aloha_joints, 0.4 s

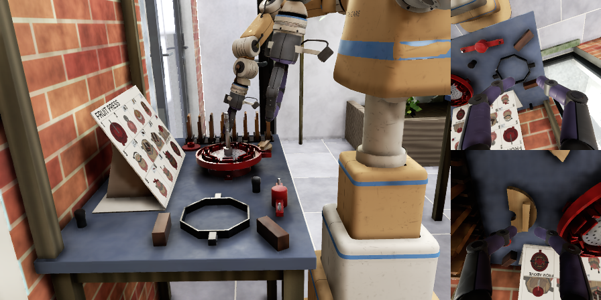R joints 89 45 -124 101 -40 -22 41, 439 -318 78, 34 4 -94, -15 99 -1, 26, tips 0 -22 146, 0 21 146. L joints 130 31 -118 142 -67 5 92, 309 245 276, 21 6 -98, 23 97 11, 33, tips 0 25 146, 0 -25 147. Torso joints 591. Base. Camera 358 948 441, 6 -94 -32, -100 -5 -5
[2.266, 0.543, -2.066, 2.484, -1.171, 0.081, 1.601, 0.26, 0.000, 0.025, 0.146, 0.000, -0.025, 0.147, 1.551, 0.789, -2.167, 1.757, -0.706, -0.376, 0.717, 0.21, 0.000, -0.022, 0.146, 0.000, 0.021, 0.146, 0.591, 0.000, 0.000, 0.000]

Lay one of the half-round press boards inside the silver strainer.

[2.266, 0.542, -2.066, 2.483, -1.171, 0.081, 1.602, 0.27, 0.000, 0.025, 0.146, 0.000, -0.025, 0.146, 1.528, 0.781, -2.169, 1.735, -0.684, -0.379, 0.703, 0.22, 0.000, -0.022, 0.146, 0.000, 0.022, 0.146, 0.591, 0.000, 0.000, 0.000]
